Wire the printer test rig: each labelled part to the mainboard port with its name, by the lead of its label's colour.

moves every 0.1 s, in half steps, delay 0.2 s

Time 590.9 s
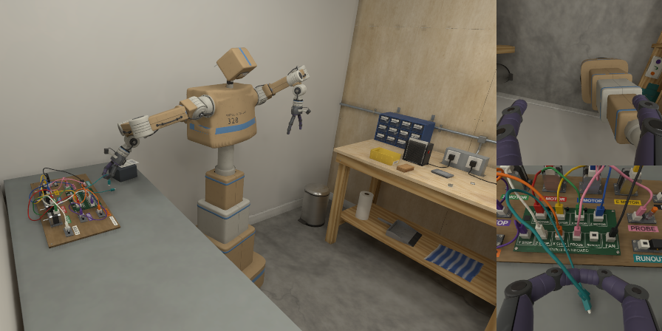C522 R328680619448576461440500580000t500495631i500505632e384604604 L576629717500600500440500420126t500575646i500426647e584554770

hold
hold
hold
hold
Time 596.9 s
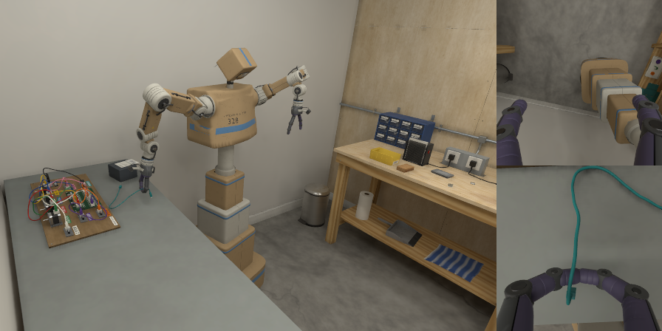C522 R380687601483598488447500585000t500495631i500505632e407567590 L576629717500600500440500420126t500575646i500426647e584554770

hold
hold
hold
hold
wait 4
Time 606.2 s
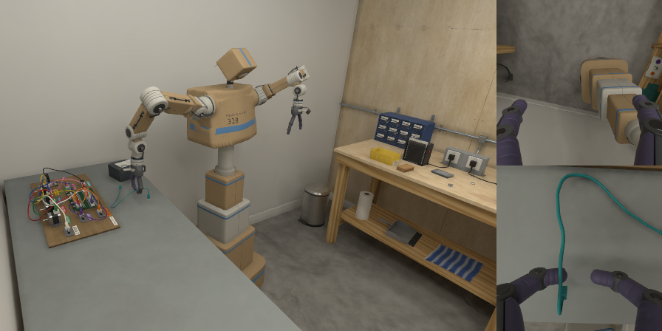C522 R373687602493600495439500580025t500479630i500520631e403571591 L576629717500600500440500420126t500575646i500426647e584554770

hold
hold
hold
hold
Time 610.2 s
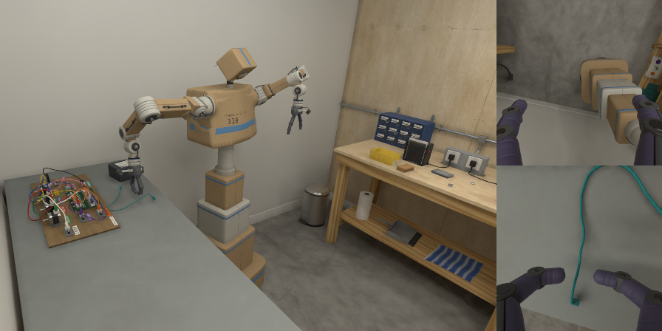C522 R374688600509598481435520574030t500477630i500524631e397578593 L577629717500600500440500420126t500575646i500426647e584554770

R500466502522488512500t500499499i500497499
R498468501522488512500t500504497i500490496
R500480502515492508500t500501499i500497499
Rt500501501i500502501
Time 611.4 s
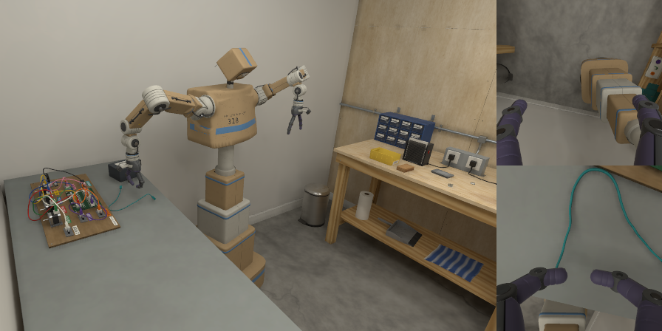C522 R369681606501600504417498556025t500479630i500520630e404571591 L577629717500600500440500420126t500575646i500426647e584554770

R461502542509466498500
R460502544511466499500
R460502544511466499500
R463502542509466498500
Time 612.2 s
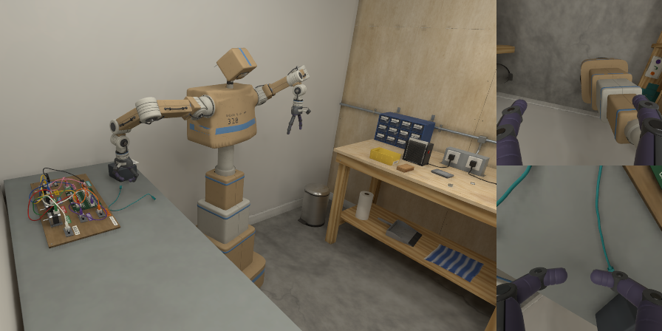C522 R352683623498598518400497509025t500479630i500520630e395583593 L576629717500600500440500420126t500575646i500426647e584554770

R460502544509466498500
R462502544509468498500
R463508542509468498500
R471534534506480500500
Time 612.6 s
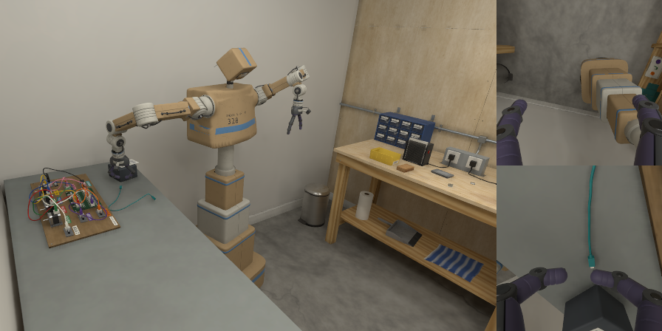C522 R344684632495597524401499484025t500479630i500520630e391589596 L576629717500600500440500420126t500575646i500426647e584554770

R482558524
R490546514
R496518507
hold
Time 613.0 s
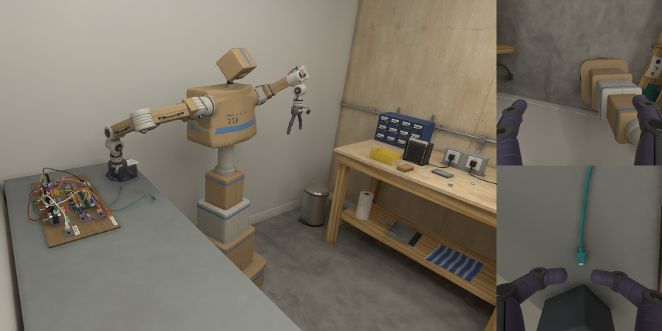C522 R340693637494596527403500476025t500479630i500520631e387597600 L576629717500600500440500420126t500575646i500426647e584554770

hold
hold
hold
R499520504502494500500
R497542503502488500500
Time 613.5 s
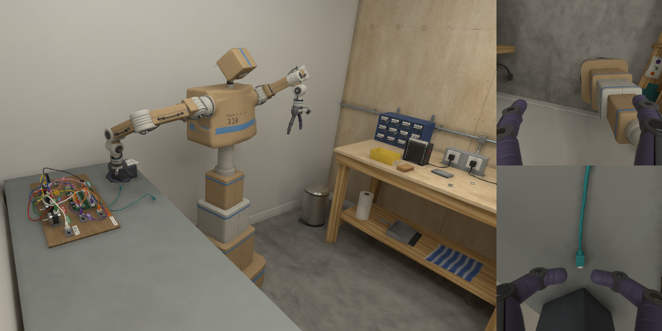C522 R340693637493596527403500476025t500479630i500520631e387597600 L577629717500600500440500420126t500575646i500426647e584554770

R497540503
R499524504
R500512502
R499506504
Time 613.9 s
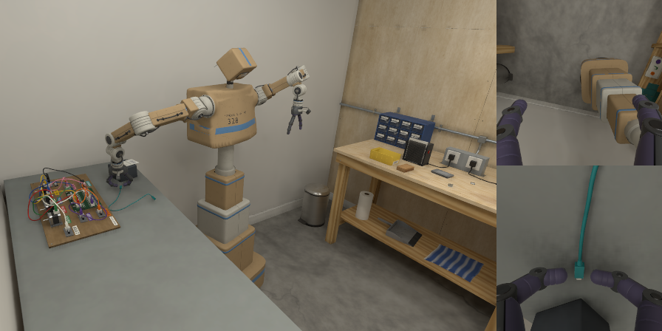C522 R339701637492596527404500471025t500479630i500520631e386600601 L576629717500600500440500420126t500575646i500426647e584554770

R499502504
hold
hold
Rt500505500i500495500
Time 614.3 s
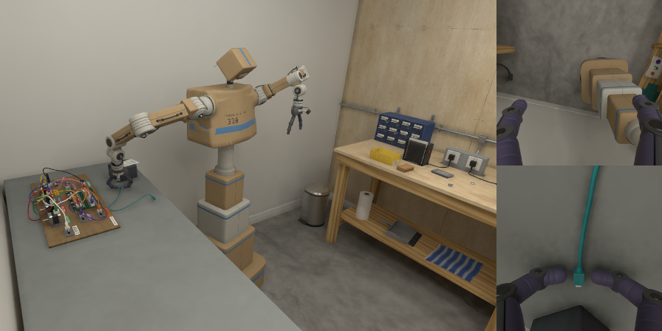C522 R339702637492596527404500471025t500479630i500520631e385601602 L576629717500600500440500420126t500575646i500426647e584554770

hold
Rt500505500i500495500
Rt500503500i500495500
Rt500503500i500495500
Rt500503500i500495500
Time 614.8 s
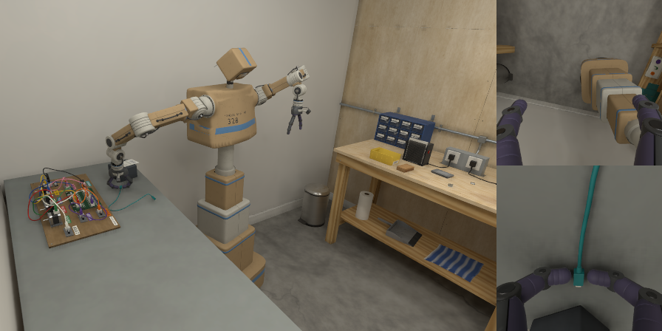C522 R339702637492596527404500471015t500484630i500515631e385601602 L576629717500600500440500420126t500575646i500426647e584554770

Rt500504500i500495500
Rt500502498i500495497
Rt500508494i500486491
Rt500513490i500478484
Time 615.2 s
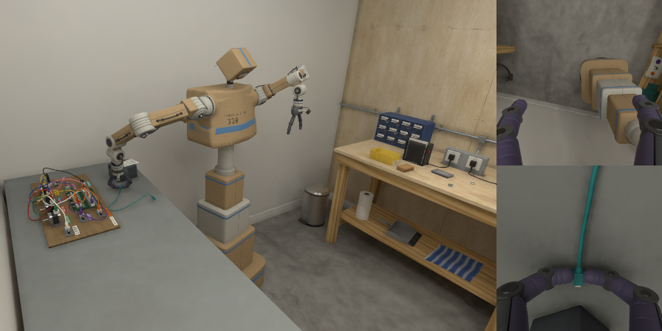C522 R339702637492596527404500471008t500487631i500511631e385601602 L576629717500600500440500420126t500575646i500426647e584554770

Rt500515490i500477483
Rt500516490i500476483
hold
Ri500475482
hold
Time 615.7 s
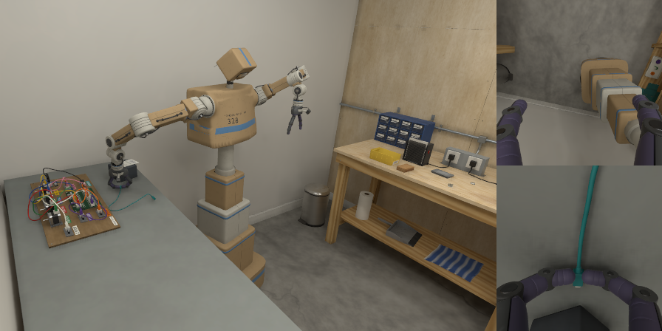C522 R339702637492596527404500471006t500488629i500511630e385601602 L576629717500600500440500420126t500575646i500426647e584554770

R500492502
R500482502
R498464500499502504500
R497444495496508507500
R492424482490516514500
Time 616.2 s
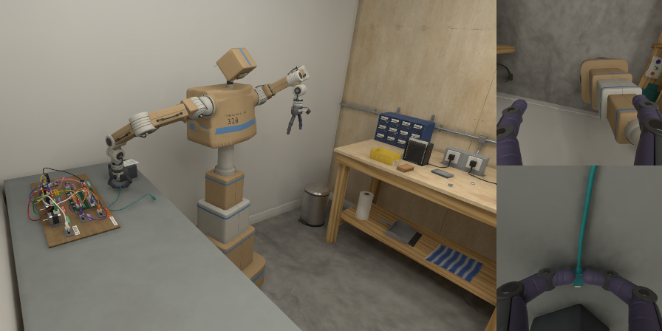C522 R339700637492596527404500471006t500488630i500511631e386599600 L576629717500600500440500420126t500575646i500426647e584554770

R487416470485526525500
R483410461479536534500
R483412459474540537500
R487426460470538536500
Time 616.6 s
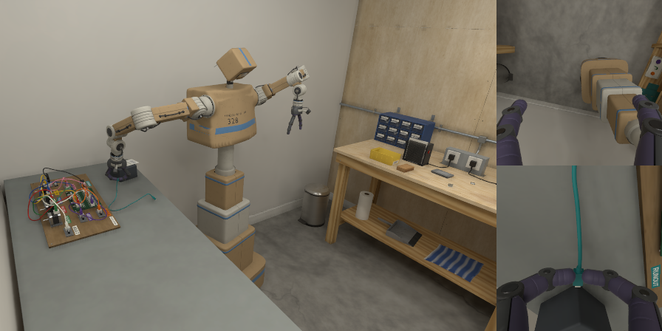C522 R337685632481596521402484485006t500488630i500511631e393587595 L576629717500600500440500420126t500575646i500426647e584554770

R491444461469538535500
R495466464465534533500
R497478464463532534500
R499486469463526534500
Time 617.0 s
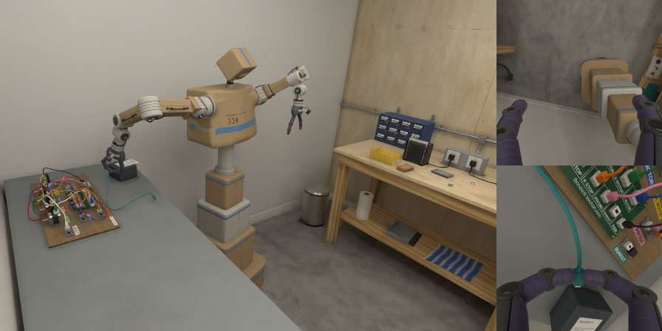C522 R334671622461592509410460518006t500488630i500511631e401576591 L577629717500600500440500420126t500575646i500426647e584554770

R500486473463522534500
R502480476463514534500
R503472480467506535500
R500466484470498536500
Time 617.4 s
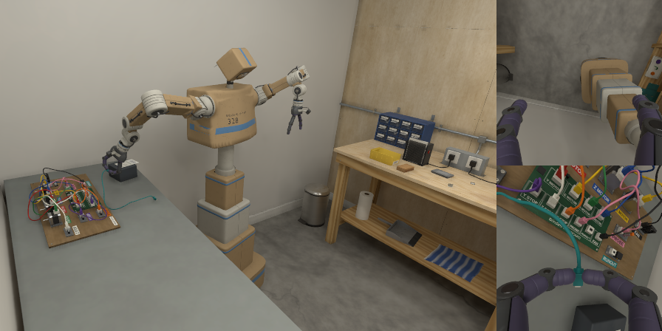C522 R334668615440580494427449546006t500488630i500511631e404573590 L576629717500600500440500420126t500575646i500426647e584554770

R491464485475490535500
R477474486473486533500
R456490485468484529500
R442508486462486521500
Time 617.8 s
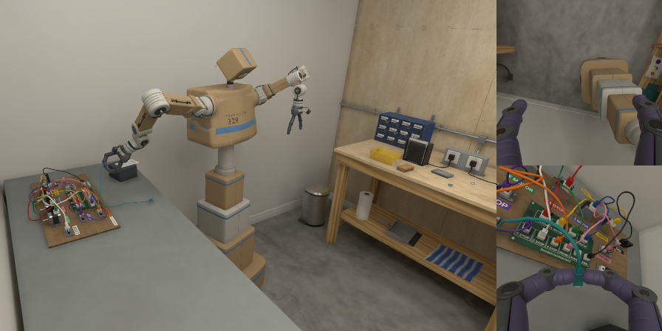C522 R332661611423560478439443555006t500488630i500511631e403575590 L577629717500600500440500420126t500575646i500426647e584554770

R433518489452492513500
R430528499444498501500
R432542510438502491500
R435550521439506487500e453614558
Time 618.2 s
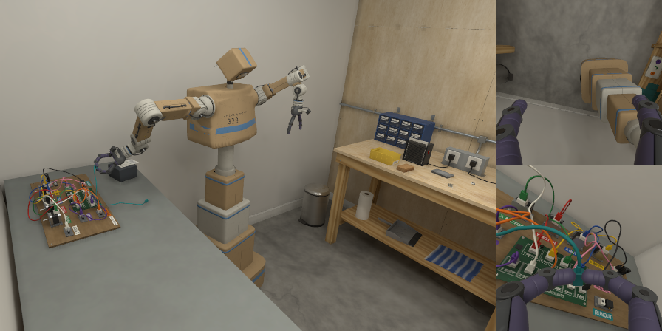C522 R320663606419540457441455567006t500488630i500511631e391592595 L576629717500600500440500420126t500575646i500426647e584554770

R437558530441508488500e450612576
R445558532452508492500
R461558525470506497500
R478552515484504500500
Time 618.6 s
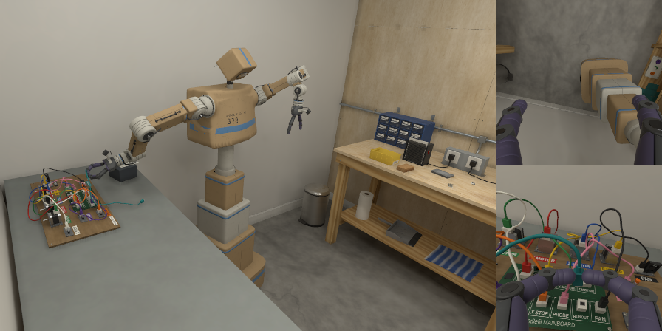C522 R308674610421527445441491580006t500488630i500511631e383613609 L576629717500600500440500420126t500575646i500426647e584554770

R492538506
R499522504
hold
R499500504
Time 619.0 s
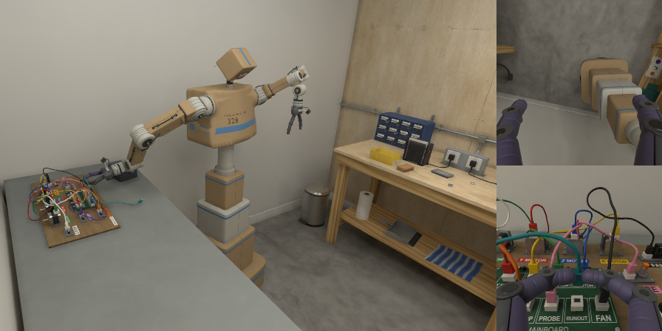C522 R304684612420522444443500582006t500488630i500511631e381621616 L576629717500600500440500420126t500575646i500426647e584554770

R499498504
hold
hold
hold
R500496502
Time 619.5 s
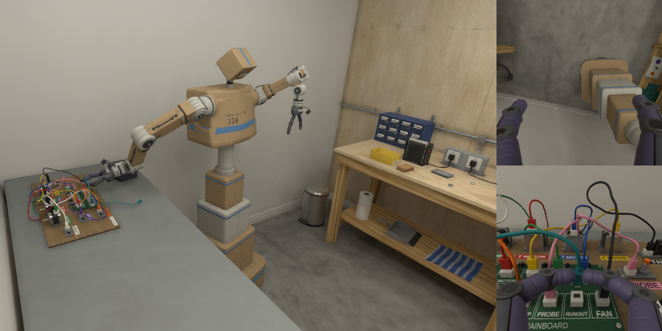C522 R304685612420522445443499582006t500488630i500511631e381621616 L576629717500600500440500420126t500575646i500426647e584554770

hold
Rt500515490i500475480
R499496504
hold
R500498502
R500512502500500498500
R500522502501500496500
R500522502
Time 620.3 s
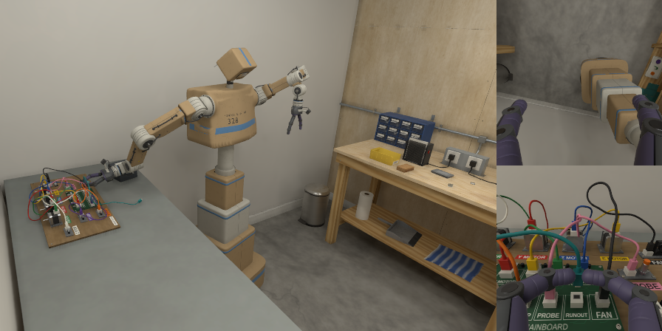C522 R304686612420522445443499582006t500488630i500511630e381622616 L576629717500600500440500420126t500575646i500426647e584554770

R500512502
R501506502
R501502504
R500502502
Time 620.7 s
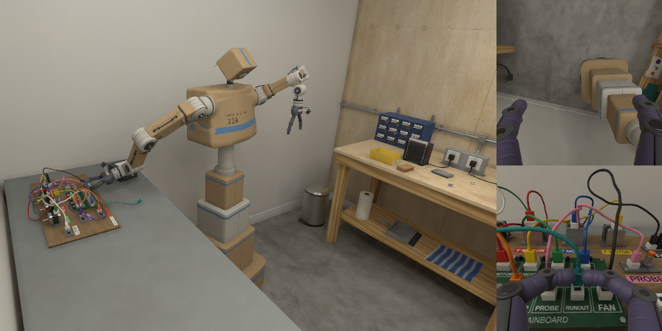C522 R304689612420524445443500582006t500488630i500511630e382624617 L576629717500600500440500420126t500575646i500426647e584554770

R500502502
R500502502
R498504501500500498500
R498506501
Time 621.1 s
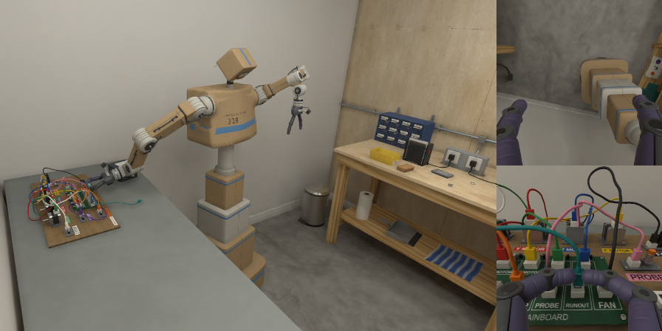C522 R304690612420523444443500582006t500488630i500511630e382625617 L577629717500600500440500420126t500575646i500426647e584554770

R498506501503500497500
R498508501
R498510500503502497500
R496512501501502496500
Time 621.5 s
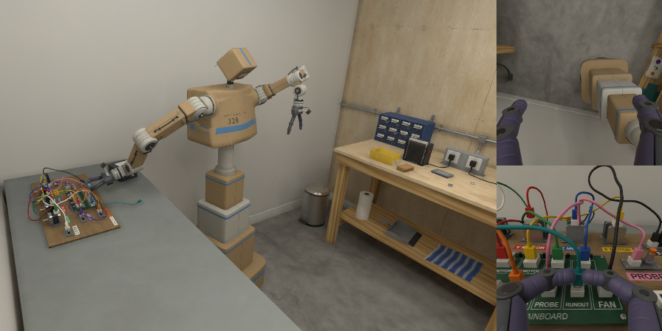C522 R304690612421525444442499582006t500488630i500511630e382625617 L577629717500600500440500420126t500575646i500426647e584554770

R496512499501502496500
hold
hold
hold
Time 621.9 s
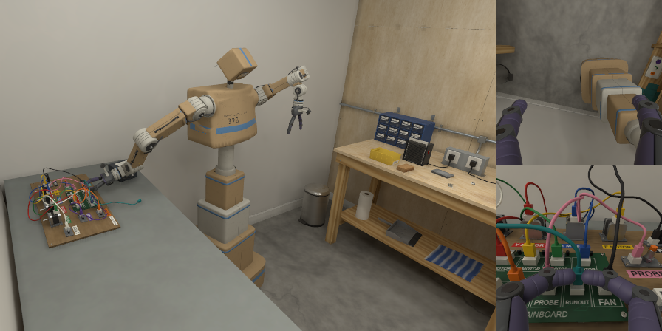C522 R304692612421527445443500582005t500488629i500510630e383625617 L577629718500600500440500420126t500575646i500426647e584554770

R496504499
Rt500511494i500480487
R498500500t500504498i500492496
R500498502t500499500i500501500
R500498502500500500500t500497500i500503500
R500498502t500495500i500505500
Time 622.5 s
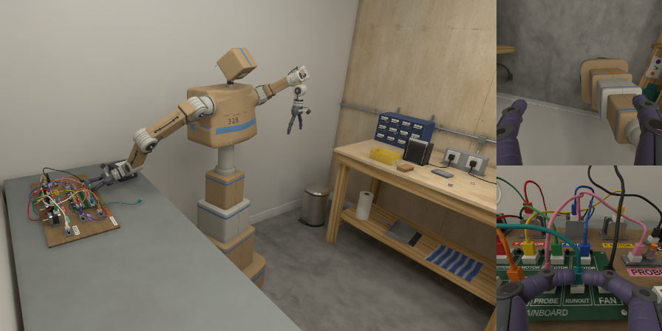C522 R304692612421528445443500582007t500487630i500511630e383625616 L577629717500600500440500420126t500575646i500426647e584554770

R505494505t500491501i500510500
R510490509t500490502
R517482515t500494500i500505500
R520476517t500500499
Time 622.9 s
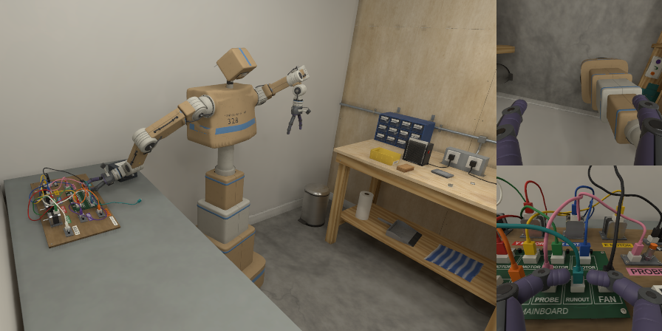C522 R305691613421528445443500582024t500478630i500519630e383624616 L576629717500600500440500420126t500575646i500426647e584554770

R516482512t500502499
R505492505t500502500
hold
hold
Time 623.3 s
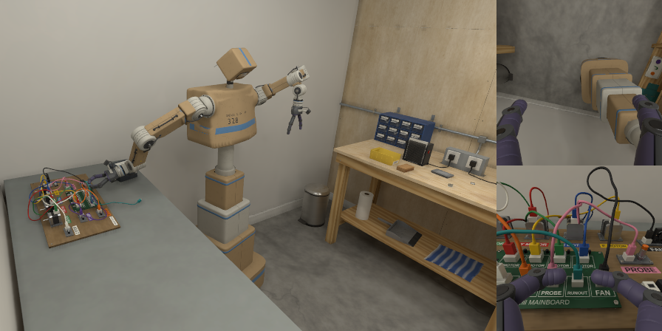C522 R308688615421528445443500582026t500478630i500521630e382621615 L576629717500600500440500420126t500575646i500426647e584554770

R508492508
R517486515504500501500
R524476518514498503500
R530472520525498506500
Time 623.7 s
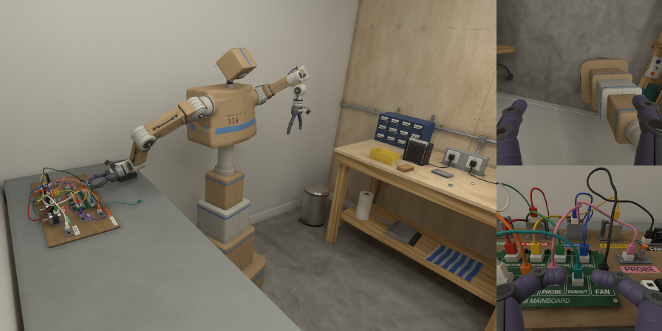C522 R310687616421528446443499582025t500478630i500521630e382620614 L576629717500600500440500420126t500575646i500426647e584554770

R532470514543498511500
R531472508555502512500
R531472499555508510500
R534468496550516506500
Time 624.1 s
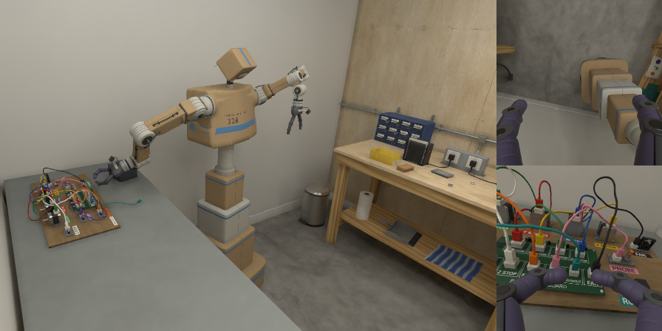C522 R316682619419538455444472578025t500479630i500521630e384612607 L576629717500600500440500420126t500575646i500426647e584554770

R539460491545524503500
R542454490537530499500
R543452486534532494500
R544452482537530493500
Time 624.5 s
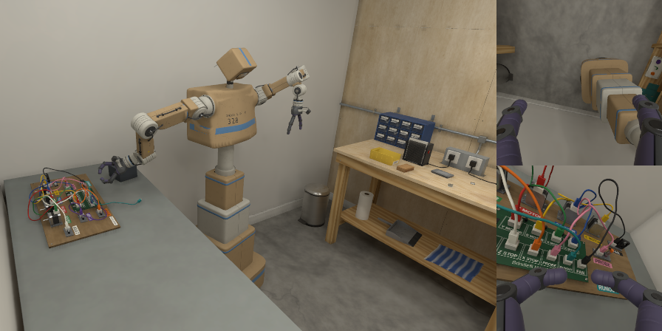C522 R324675617413547481456446572025t500479630i500521630e391596595 L576629717500600500440500420126t500575646i500426647e584554770

R547458479540528487500
R547466477541524483500
R547476475541518475500
R546484474541514469500
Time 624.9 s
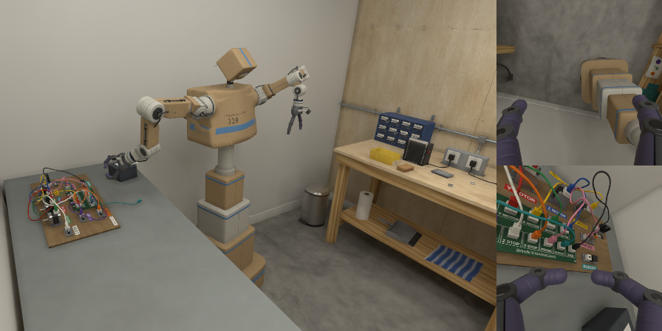C522 R333667614417554512464430562025t500479630i500521630e401577590 L577629717500600500440500420126t500575646i500426647e584554770

R543492476536506462500
R541502477531500456500
R538508479530498452500
R538514481529496449500
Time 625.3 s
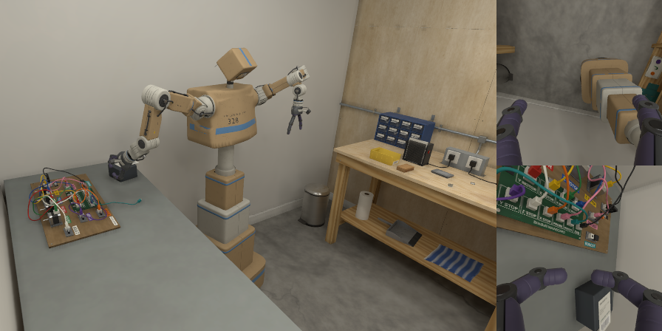C522 R343666609433567532448427544025t500479630i500521630e406566591 L577629717500600500440500420126t500575646i500426647e584554770

R537520484525494450500
R540526487521494450500
R544532490519496449500
R547536493517498449500
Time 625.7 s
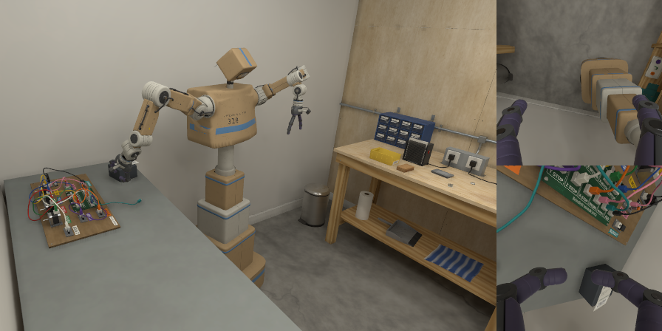C522 R352670605458579544423443529025t500479630i500521630e405565592 L576629717500600500440500420126t500575646i500426647e584554770

R548542496515500448500
R548544497513502450500
R549544504512504451500
R550544506512506453500
